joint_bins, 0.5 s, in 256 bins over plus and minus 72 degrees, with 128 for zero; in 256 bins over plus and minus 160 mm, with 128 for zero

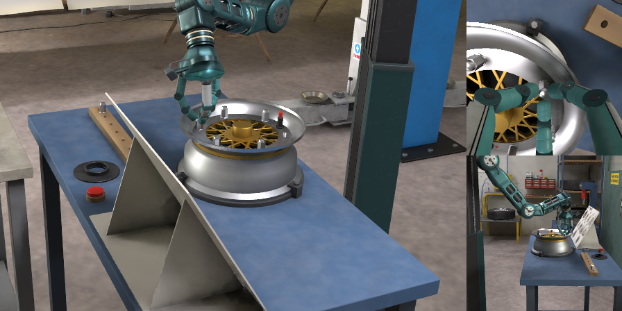R joints -51 32 79 33 -89 127, 352 427 141, 0 -1 -100, 34 -94 1, 14, tips 0 -16 151, 12 7 151, -13 8 151. Torso joints 824. Base. Camera 264 2001 813, 1 -90 -44, -100 -3 4

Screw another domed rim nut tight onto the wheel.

129 132 117 135 119 104 0 128 137 124 118 122 122 140 121 121 128 128 128 128
